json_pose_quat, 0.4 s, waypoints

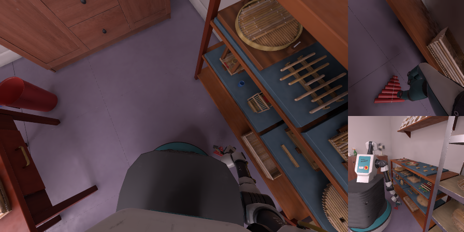R 245 -341 43, -20 2 -98, 73 -67 -16, 0, tips 18 23 128, 20 41 64, 6 36 73, -14 119 117, -19 34 63. Base. Camera 284 5 1018, 21 8 -97, 10 -99 -6
{"arm": {"position": [0.245, -0.341, 0.043], "rotation": [0.048, -0.909, -0.404, 0.090], "gripper": 0.000, "thumb": [0.018, 0.023, 0.128], "index": [0.020, 0.041, 0.064], "middle": [0.006, 0.036, 0.073], "ring": [-0.014, 0.119, 0.117], "little": [-0.019, 0.034, 0.063]}, "base": [0.000, 0.000, 0.000]}

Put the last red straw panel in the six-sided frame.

{"arm": {"position": [0.245, -0.341, 0.044], "thumb": [0.018, 0.024, 0.128], "middle": [0.006, 0.035, 0.073], "little": [-0.019, 0.033, 0.062]}, "base": [-0.027, -0.017, 0.082]}
